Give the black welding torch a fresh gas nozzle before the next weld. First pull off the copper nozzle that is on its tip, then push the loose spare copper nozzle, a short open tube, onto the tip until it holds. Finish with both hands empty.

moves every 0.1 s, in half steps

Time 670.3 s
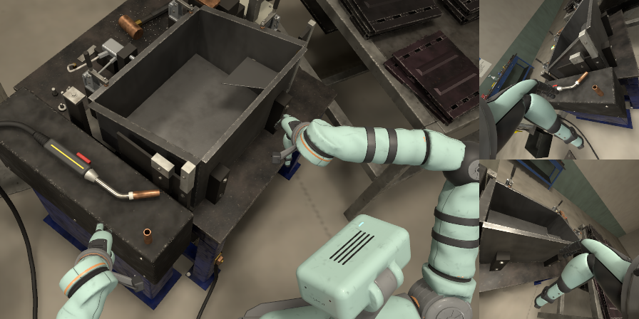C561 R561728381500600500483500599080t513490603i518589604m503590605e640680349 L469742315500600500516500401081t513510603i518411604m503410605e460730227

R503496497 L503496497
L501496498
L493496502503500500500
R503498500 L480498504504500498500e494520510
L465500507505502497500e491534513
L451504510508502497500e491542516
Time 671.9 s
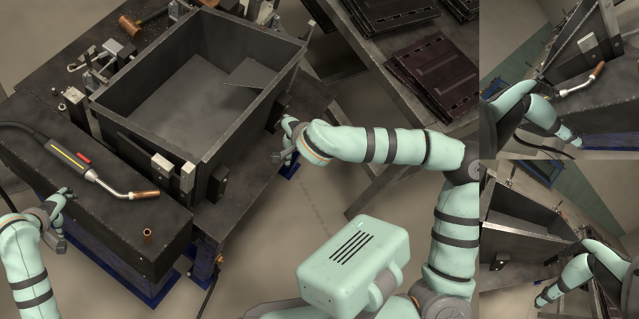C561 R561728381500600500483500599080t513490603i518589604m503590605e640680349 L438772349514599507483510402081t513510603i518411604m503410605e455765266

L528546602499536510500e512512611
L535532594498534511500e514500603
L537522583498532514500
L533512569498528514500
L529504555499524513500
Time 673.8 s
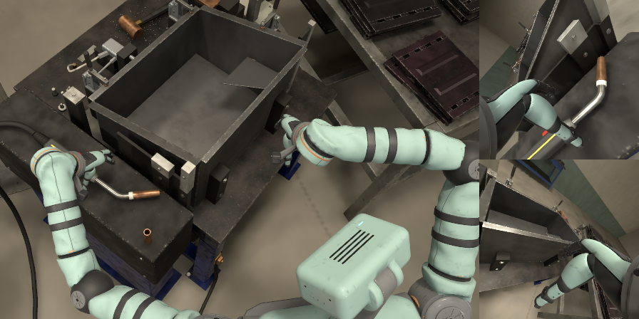C561 R561728381500600500483500599080t513490603i518589604m503590605e640680349 L450781379500600499444500417081t513510603i518411604m503410605e461763299

L503508497t500491501i500509501m500509500
L503518497t500488501i500511501m500512500
L503526497t500488500i500512500m500512500
L503530497t500489500i500511500m500512500
L501532498t500489500i500511500m500512500
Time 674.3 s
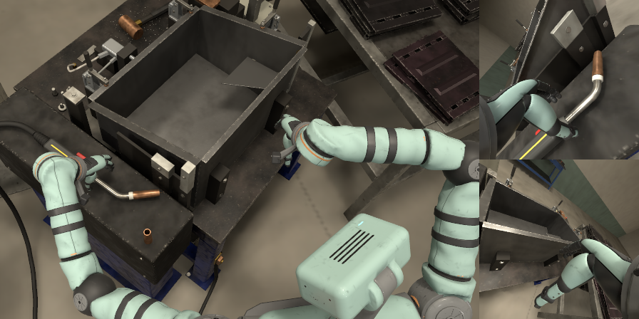C561 R561728381500600500483500599080t513490603i518589604m503590605e640680349 L450788379500600500444500417058t513496605i518426605m504426605e462767299

L501528498t500494500i500503500m500502500
L503524497t501481498i500511499m500506499
L503520497t500497500i500503500m500503500
L503514497t500490499i500508499m500506499
L503508497t499505500i500498500m500501500
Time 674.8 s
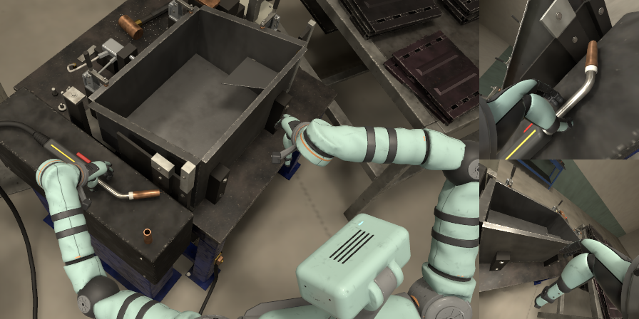C561 R561728381500600500483500599080t513490603i518589604m503590605e640680349 L449795379500600499444500417035t513483604i518436605m504434605e464770298

L503504500
hold
hold
hold
Lt500498500i500503500m500502500
Lt500495500i500505500m500504500
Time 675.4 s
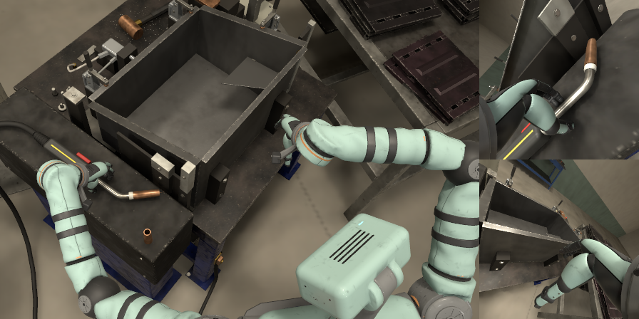C561 R561728381500600500483500599080t513490603i518589604m503590605e640680349 L449796379500600499444500417038t512486604i518436605m504435605e464770298

hold
Lt500496500i500505500m500504500
Lt500497500i500505500m500504500
Lt500497500m500504500
Lt500497500i500505500m500504500
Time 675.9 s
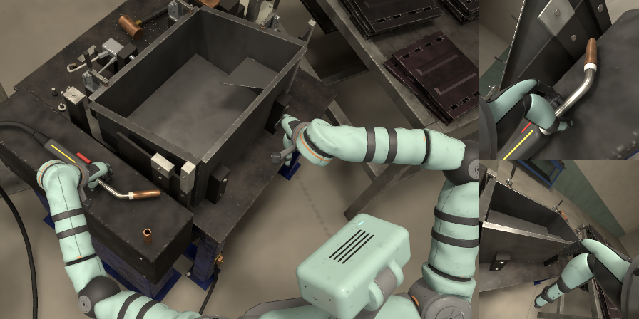C561 R561728381500600500483500599080t513490603i518589604m503590605e640680349 L449796379500600499444500417026t513480604i518443605m504441605e464770298

Lt500497500i500505500m500504500
Lt500497500i500505500m500504500
Lt500497500i500505500m500504500
Lt500496500i500505500m500504500
Li500505500m500504500
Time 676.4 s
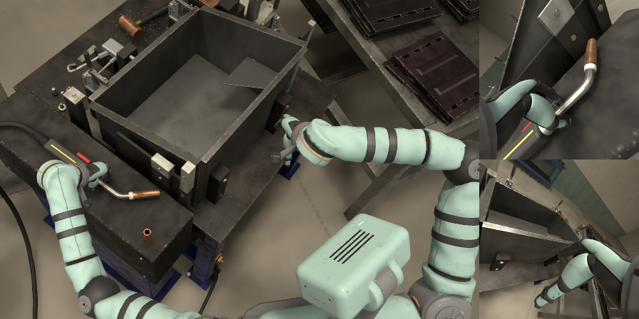C561 R561728381500600500483500599080t513490603i518589604m503590605e640680349 L450796379500600500444500417015t513476604i518450606m504447605e464770298

Lt500496500i500501500m500504500
Lt500496500m500504500
Lt500496500m500504500
Lt500496500m500499500
Lt500498500m500499500
Lt501487495i499511496m500506497
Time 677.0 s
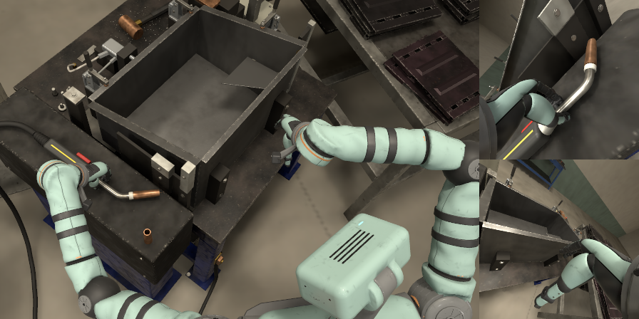C561 R561728381500600500483500599080t513490603i518589604m503590605e640680349 L449796379500600499444500417010t513471605i518450606m504449605e464770298

Lt503474487i499520491m500512495
Lt505465478i498526485m501515492
L503492497t505467479i499525486
Lt504473484m500508496
Lt503476486i499521488
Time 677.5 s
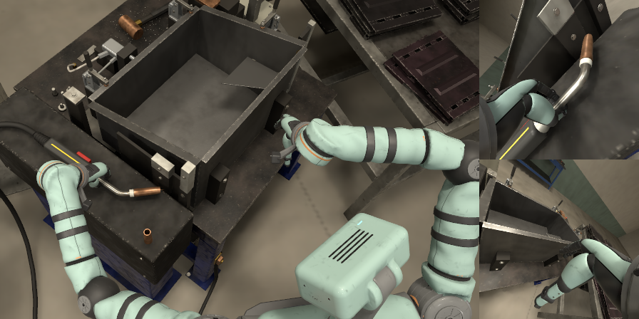C561 R561728381500600500483500599080t513490603i518589604m503590605e640680349 L449797379500600499444500417000t514462601i518456603m505458602e464771298

hold
Lt504474484i498522488m500507496
Lm501508496
Li499523487
hold
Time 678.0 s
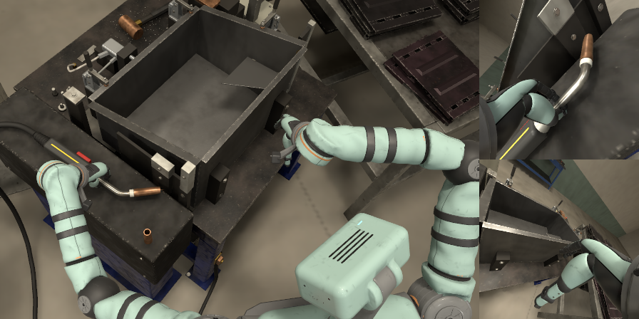C561 R561728381500600500483500599080t513490603i518589604m503590605e640680349 L449797379500600499444500417000t514462601i518456604m506459602e464771298

hold
Lt502474484m498506496
hold
hold
L507494495m500507496
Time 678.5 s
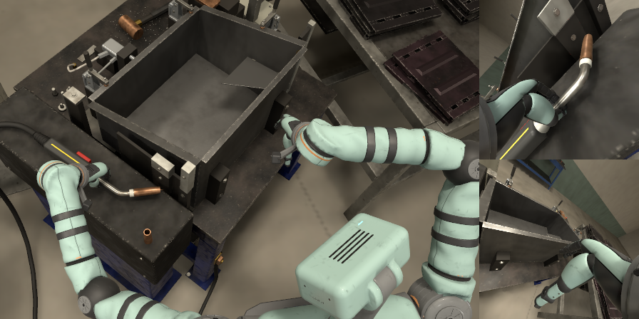C561 R561728381500600500483500599080t513490603i518589604m503590605e640680349 L450797379500600499444500417000t513462601i517456604m504459602e464771298

L514494491
L522492484t503474485
L532492475
L543492466
L550492461
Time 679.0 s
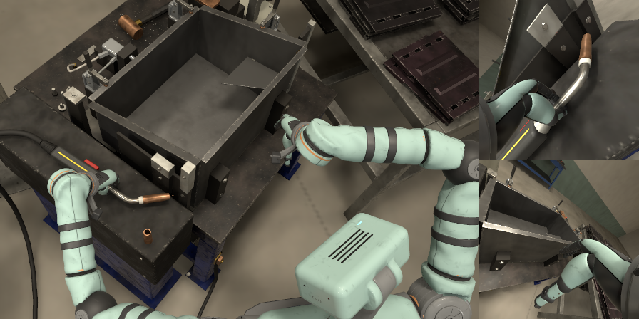C561 R561728381500600500483500599080t513490603i518589604m503590605e640680349 L457797373500600500444500417000t514462602i517456604m506459602e463774290

L555492458
L558494461
L560494462t502473484
L558494463
L554492465
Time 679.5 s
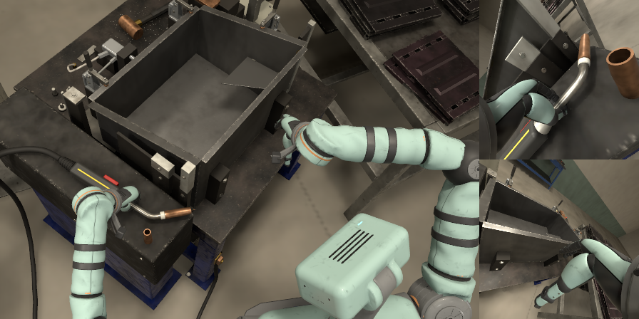C561 R561728381500600500483500599080t513490603i518589604m503590605e640680349 L472797363500600500444500417000t514462602i517456604m506460602e463778278

L548492470i498523487
L539494476
L529494485
L518494492
L510494495
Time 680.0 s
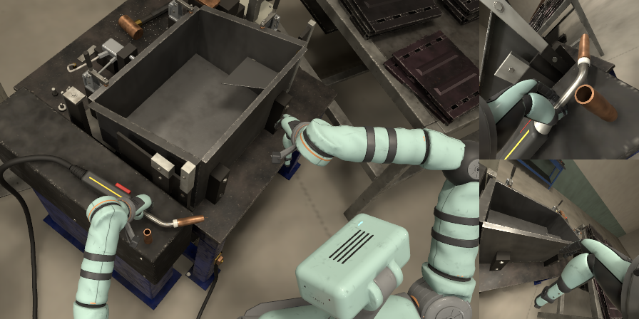C561 R561728381500600500483500599080t513490603i518589604m503590605e640680349 L480797358500600500444500417000t514463602i518456604m506460602e463779273

Le505508507
L503492497
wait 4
L504492498
hold
hold
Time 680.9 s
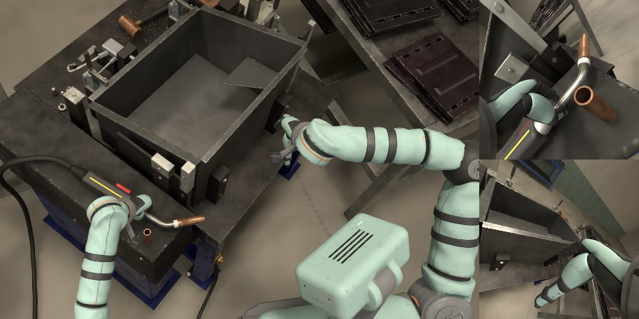C561 R561728381500600500483500599080t513490603i518589604m503590605e640680349 L480797358500600499444500417000t514463602i518456604m506460602e463780273

hold
Ri499500500m500494500
Ri497500500m500472495
Ri496500500m501453477 L503492500
Ri496500500m502456463
Rm502475466
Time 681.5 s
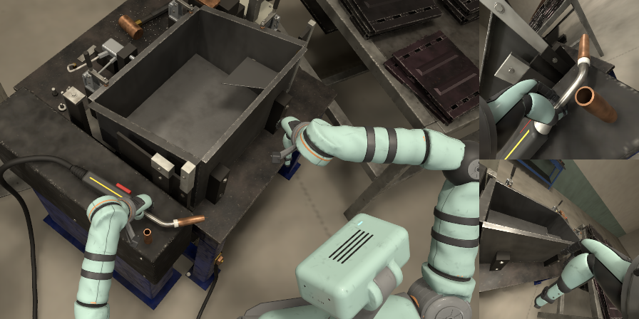C561 R561728381500600500483500599062t513490603i514589604m505540578e640680349 L480796358500600499444500417000t514463602i518456604m506460602e463780273

Rm501492480
Rm500498493 L503492497
Rm500499495 Lt501474483i498522487m498506496
Lt500474484m498506497
R500498494499500502500 Li498523486m499506496
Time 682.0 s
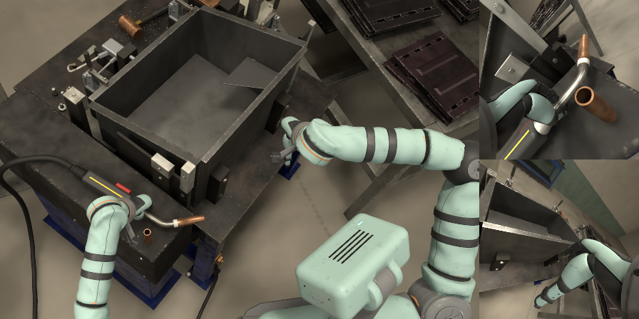C561 R561728381500600500483500599060t513489603i513588604m505537563e640680349 L480796358500600499444500417000t513462602i517456604m504460602e463780273

R494504489495502506500 Li498524486m500507496
R485510481488502514500e495506506
R475516471483504520500e493506505
R466522460476508527500e491510508
R455526448467512532500e492516512
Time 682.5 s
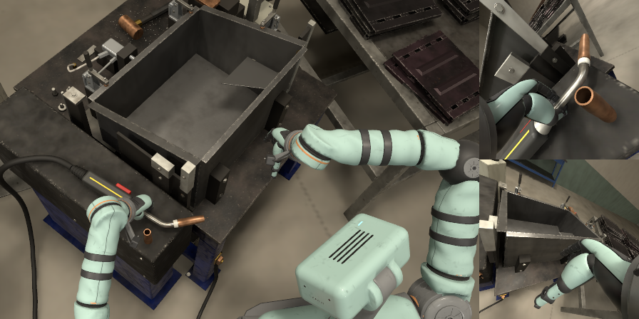C561 R553733373482597484487514598060t513489603i513588604m505536563e639681350 L480796358500600499444500417000t514463602i518457604m506460602e463780273

R449524437457516537500e488518514
R442522426448520542500e490520515
R439514418437528545500e491522516
R437506411424536545500e488524516
R437494408412542543500e487528518
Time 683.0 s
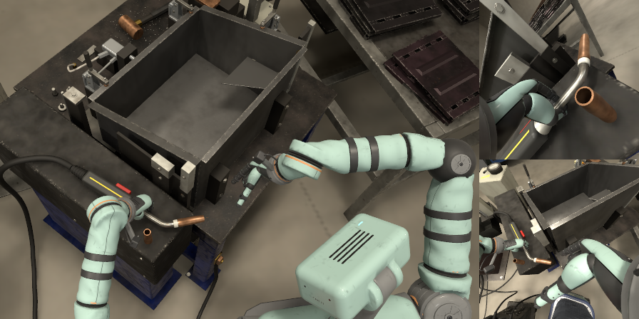C561 R533736351439560448496564577060t513489603i513588604m505536563e636685353 L480796358500600499444500417000t514463602i518457604m506460602e463779273

R439482412402550539500e486532519
R441472422390558534500e487534521
R446462437377564528500e487536521
R452458455367568522500e486542522
R459462477359570513500e487546524
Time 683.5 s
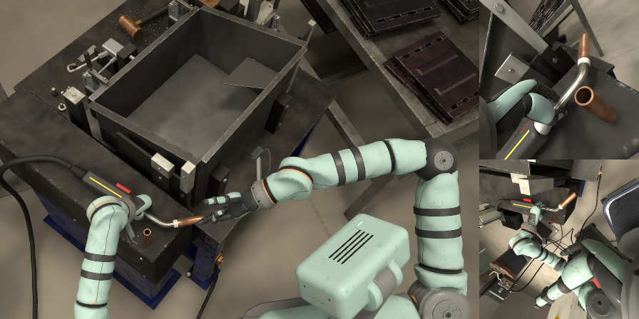C561 R516726335404486476492597477060t513489603i513588604m505536563e632692357 L480796358500600499444500417000t514463602i518457604m506460602e463780273

R467470498353568507500e487544518
R474484515349568503500e486546519 Le499502504
R482502530348568498500e483550520
R491512532348568498500e483548517
R501532535349568496500e486550517
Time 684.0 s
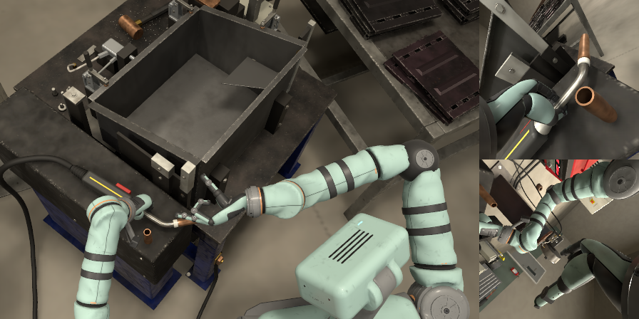C561 R510727345417513554446499416060t513489603i513588604m505536563e628702361 L480796358500600499444500417000t514463602i518457604m506460602e463780273

R509546535354566497500e485548514
R518554529364566498500e489544512
R524562521374566499500e485542508
R531566513384568497500e486540507
R536568505395568496500e485540505
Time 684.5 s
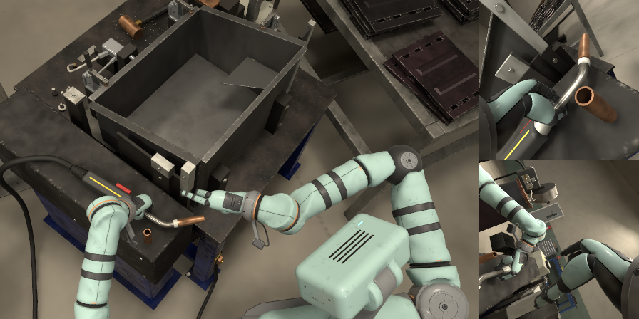C561 R517746351450579537418444509060t513489603i513588604m505536563e625714364 L480796358500600499444500417000t514463602i518457604m506460602e463780273

R540564497409566495500e488534505
R542560494420562494500e487532502
R543554490432558493500e489530501
R542544486446554492500e492524501
R540538484455548490500e492522501
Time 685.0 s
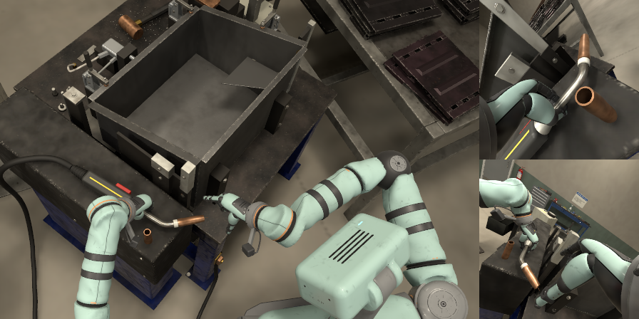C561 R528762348465594501442477578060t513489603i513588604m505536563e623722365 L480796358500600499444500417000t514463602i518457604m506460602e463780273

R536532486464540493500e490520499
R532524488471534493500e494518500 Lt500474485
R526516488480526493500e494514500
R519512490487520494500e497510500
R514506493490514496500e497508500
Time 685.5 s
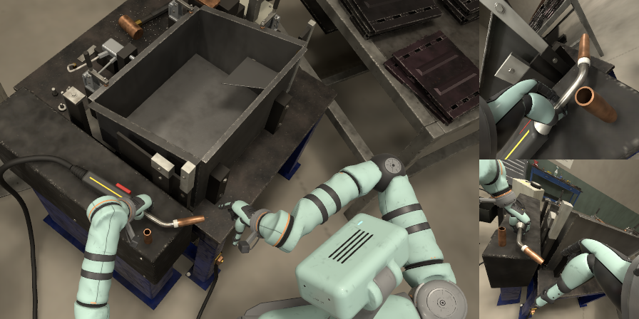C561 R534768345468594489464499593060t513489603i513588604m505536563e621726365 L480796358500600499444500417000t513463602i518457604m506461602e463780273

R508500497
hold
R503496497
hold
hold
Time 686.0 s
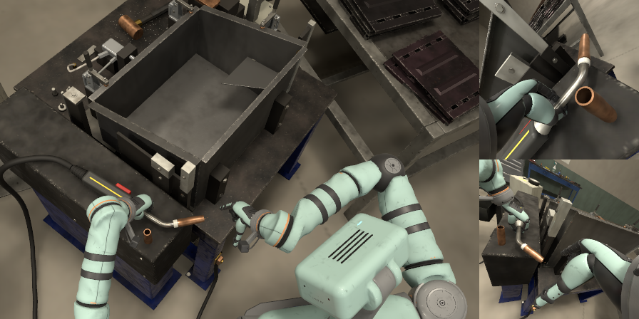C561 R535769345468594488465500594060t513489603i513588604m505536563e621726365 L480796358500600499444500417000t513463602i518457604m506461602e463780273

hold
hold
R505494497
hold
hold
R497498500t500501500i500499500
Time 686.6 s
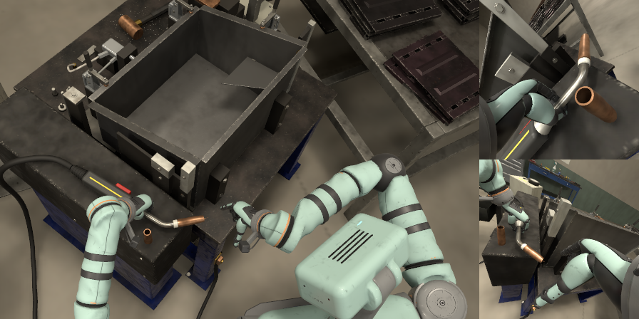C561 R535769345468594488465500594060t513489603i513587604m505536563e621726365 L480796358500600499444500417000t513463602i518457604m506461602e463780273

R489502501t500506501i500494500
R475510505t500509499i500488493
R464518508t500512495i500489491
R453524512t500513488i500489487
R446528514t500511488i500490492
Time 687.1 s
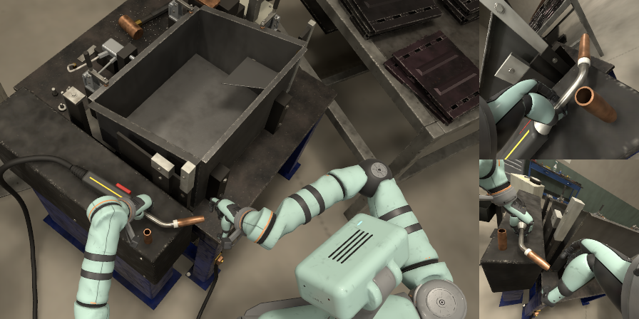C561 R525774347469594488465501594035t513506597i513570595m505536563e615730364 L480796358500600499444500417000t513463602i518457604m506461602e463780273

R442528515t500511491i500492495
R443528514t500505496i500498498
R450524512t500503498i500498499
R457518510t500501499
R471512506t500505499i501494499m500500499
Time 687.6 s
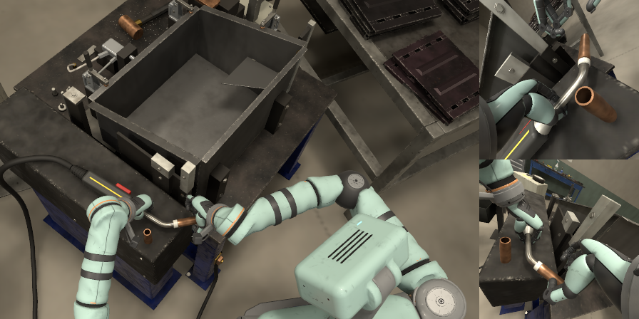C561 R510781351469594488465501594025t513513590i513564591m505536563e604737358 L480796358500600499444500417000t513463602i518457604m506461602e463780273

R485506502t500502500i500499500m501500500 Lt499474485
R496500502t500506499i501494498m500500498
Rt500500501i499502501m500500501
R503498497
Ri499504501m500500501
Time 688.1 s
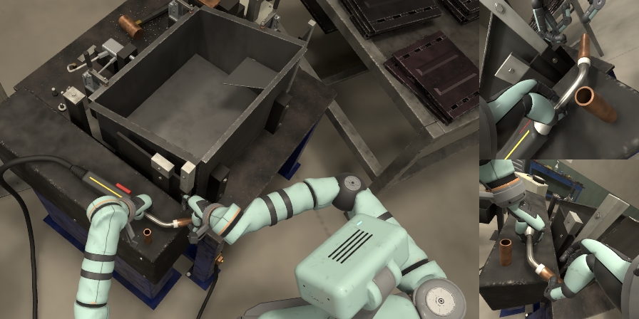C561 R508782352468594488465500594021t513516591i513563592m505536563e602739357 L480796358500600499444500417000t513463602i518457604m506461602e463780273

Rt500499500
hold
R501498498t500501500i500498500
R500502500501500498500
R498508499
R496516499503502497500
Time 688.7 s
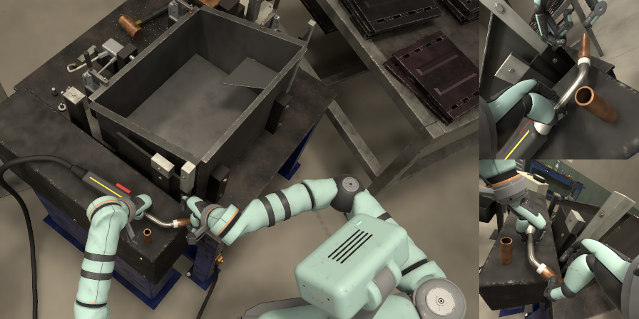C561 R508784352470595489465500594020t513516591i514562592m505536563e602739357 L480796358500600499444500417000t513463602i518457604m506461602e463780273

R494520500501502496500
R493520499501502496500
R493520499
R496520499
R497520497
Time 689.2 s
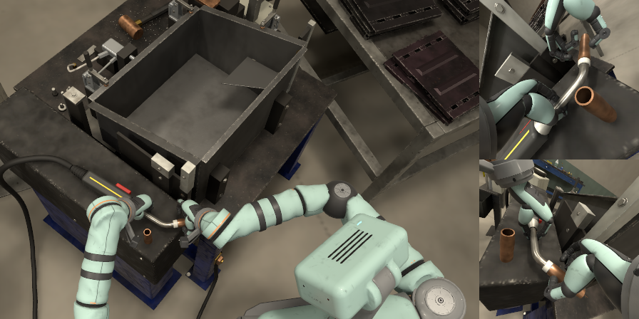C561 R505791353472596490467500594020t513516591i514562592m505536563e598743354 L480796358500600499444500417000t513463602i518457604m506461602e463780273

R497518497
R497514495
R498508496
hold
R503500497
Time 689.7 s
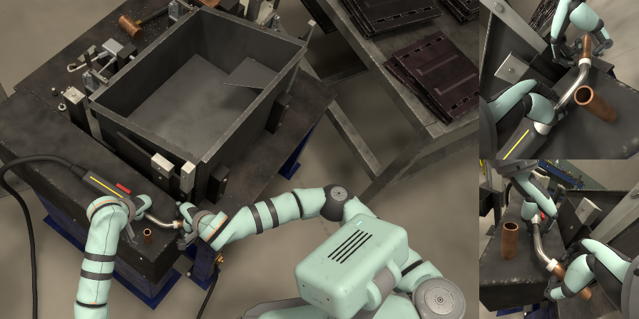C561 R504795352472595490467500594020t513516591i514562592m505536562e597745353 L480796358500600499444499417000t513463602i518457604m506461602e463780273

hold
hold
hold
Rt501504500i501495500
hold
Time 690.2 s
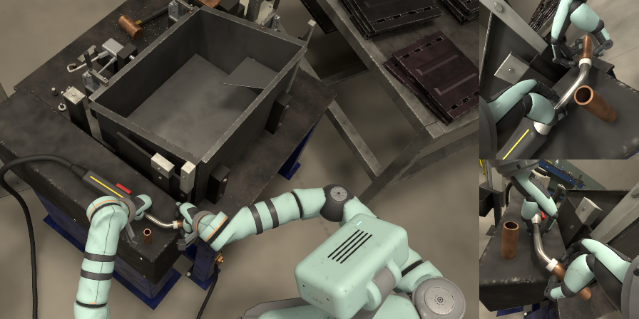C561 R504795352472595490467500594017t513518591i514560592m505536562e597745353 L480796358500600499444500417000t513463602i518457604m506461602e463780273

Ri501495500
Rt500503500i500495500
Ri500495500
Rt500502499i500495500
Rt500500499i500495500
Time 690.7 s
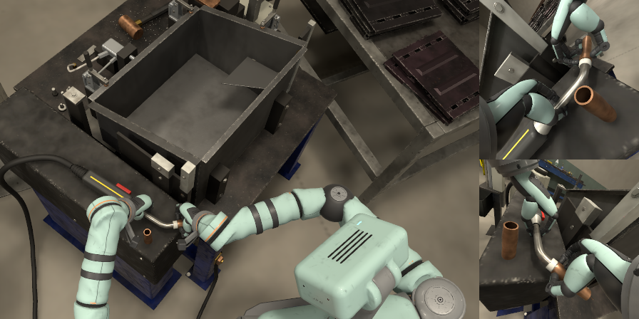C561 R504795352472595490467500594010t514522591i515553592m505536562e597745353 L480796358500600499444500417000t513463602i518457604m506461602e463780273

Ri500499500
Rt501508497i502492496m500500499
Rt502517493i503485490m500500497
Rt503522489i505480486
Ri504480486m500500497
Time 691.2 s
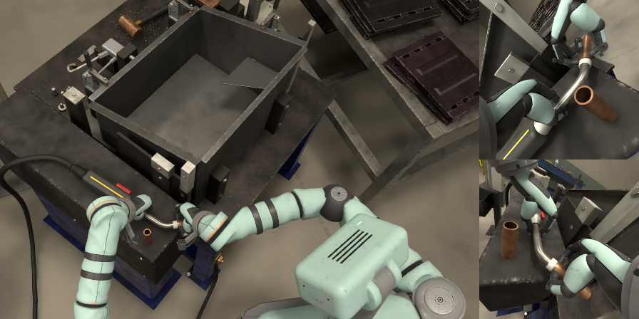C561 R504795352472595490467500594008t514524590i515552592m505537559e597745353 L480796358500600499444500417000t513463602i518457604m506461602e463780273

Rt502522489i504478485m500500497
hold
Rm500500497
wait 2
R504498498t503522487m500500498 Lt498473485i497523486
R505498497
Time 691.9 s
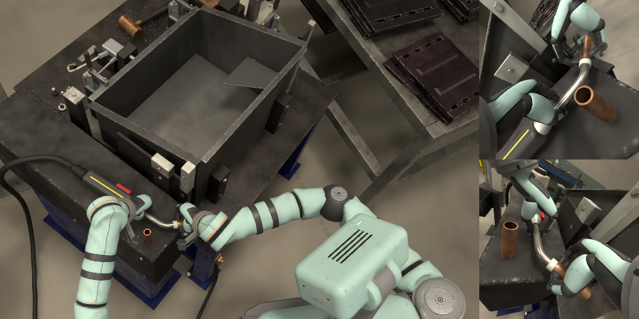C561 R504795352472595490467500594007t514525591i515552592m505537554e597745353 L480797358500600499444500417000t513463602i518457604m506461602e463780273

R508498497
R511498496i505478483m500501499
R512498495
R512498495
R512498495
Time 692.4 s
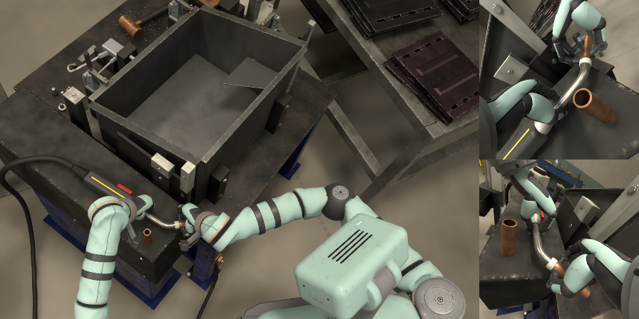C561 R506795352472595490467500594007t515526590i515553593m505538553e598745354 L481796358500600499444500417000t513463602i518457604m506461602e463780273

R514498496
R515498495
R515498495t501520488
R517498496
R518498495 Lt505470480i497523487
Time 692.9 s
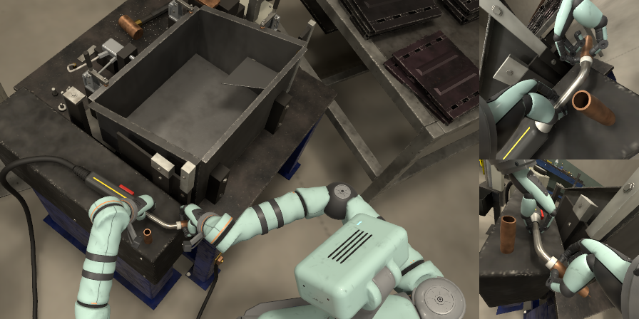C561 R508795352472595490467500594006t517526590i515553593m505538553e599745354 L481796358500600500444500417000t514462602i519457604m506461602e463780273

R518498495
R518498495
R517498493
R515498495
R517498496
